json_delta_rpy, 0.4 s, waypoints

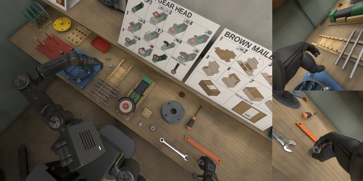R 330 -552 59, 0 0 -100, 100 8 0, 17, tips 13 24 104, 21 54 105, 5 53 105, -8 36 47, -18 35 42. L 454 336 89, -3 -11 -99, -89 45 -2, 38, tips 12 -14 104, 20 -65 105, 6 -65 105, -8 -33 55, -18 -33 50. Base. Camera 190 -158 1013, 29 18 -94, 57 -82 2

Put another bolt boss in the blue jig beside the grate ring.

{"right": {"position": {"x": 0.2, "y": -0.1, "z": 0.2}, "grip": 0.03, "thumb": {"thumb_x": 1.8, "thumb_y": 20.6, "thumb_z": -7.6}, "index": {"index_x": -2.4, "index_y": -11.3, "index_z": -4.2}, "middle": {"middle_x": -0.6, "middle_y": -9.0, "middle_z": -3.8}, "ring": {"ring_x": -0.1, "ring_y": 0.1, "ring_z": -0.2}, "little": {"little_x": 0.3, "little_y": 0.0, "little_z": -0.1}}, "left": {"position": {"x": 25.1, "y": -0.7, "z": -16.9}, "rotation": {"roll": -13.3, "pitch": 2.9, "yaw": 28.1}, "grip": 0.49, "thumb": {"thumb_x": -0.1, "thumb_y": 1.1, "thumb_z": -0.1}, "index": {"index_x": 0.0, "index_y": -0.4, "index_z": -0.7}, "middle": {"middle_x": -0.1, "middle_y": -0.6, "middle_z": -0.1}, "ring": {"ring_x": 0.0, "ring_y": 0.0, "ring_z": 0.2}, "little": {"little_x": -0.1, "little_y": -0.1, "little_z": -0.5}}}
